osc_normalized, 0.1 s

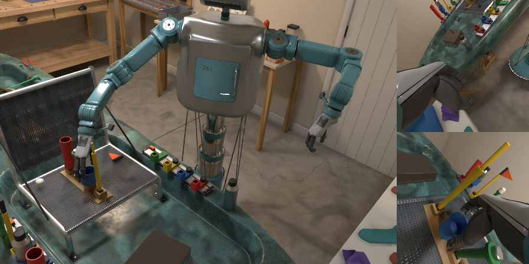R 614 -402 104, 3 4 -100, 100 0 3, 78, tips 15 0 124, 24 93 126, 6 94 126. L 364 459 247, -24 20 -95, -73 61 31, 40, tips 15 -19 124, 24 -74 125, 6 -74 126. Base. Camera 1637 217 1066, -82 -15 -55, -22 97 6

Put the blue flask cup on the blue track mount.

[-0.001, -0.001, -0.034, 0.000, 0.000, 0.000, -0.62, 0.000, 0.000, 0.000, 0.000, 0.000, 0.000, 0.000, 0.000, 0.000, 0.000, 0.000, 0.000, 0.000, 0.000, 0.000, 0.17, 0.000, 0.000, 0.000, 0.000, 0.000, 0.000, 0.000, 0.000, 0.000, 0.000, 0.000, 0.000]
